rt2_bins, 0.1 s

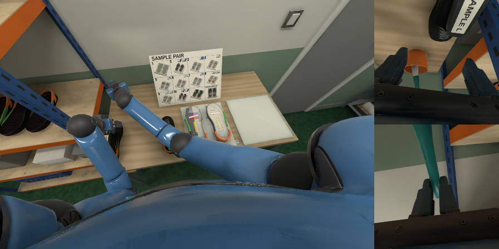R 705 285 189, 85 44 -29, -47 88 -3, 14. L 473 309 144, 51 12 -85, -3 99 13, 94. Base. Head -10 60. Camera 96 -12 702, 49 -9 -87, -18 -98 0

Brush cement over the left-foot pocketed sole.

0 128 128 129 128 128 128 254 128 128 128 128 128 128 0 128 128 128 128 128
